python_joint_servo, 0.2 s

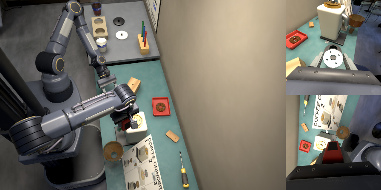R joints 14 8 31 102 -23 78 -87, 386 -201 389, 0 1 -100, -94 -35 0, 42. L joints 61 59 42 130 8 5 62, 358 100 124, 26 -78 -57, -95 -31 0, 63. Torso joints 575. Base. Camera 338 -600 1281, 15 50 -85, 98 -20 5
right.servo_j([0.241, 0.139, 0.545, 1.785, -0.403, 1.364, -1.517])
right.gripper.move(0.042)
left.servo_j([1.071, 1.033, 0.734, 2.274, 0.145, 0.086, 1.089])
left.gripper.move(0.063)
torso.move(0.575)
base.move(0.000, 0.000, 0.000)

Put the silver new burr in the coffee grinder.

right.servo_j([0.242, 0.137, 0.545, 1.785, -0.402, 1.365, -1.518])
right.gripper.move(0.032)
left.servo_j([0.877, 0.926, 0.764, 2.224, 0.162, 0.197, 1.235])
left.gripper.move(0.053)
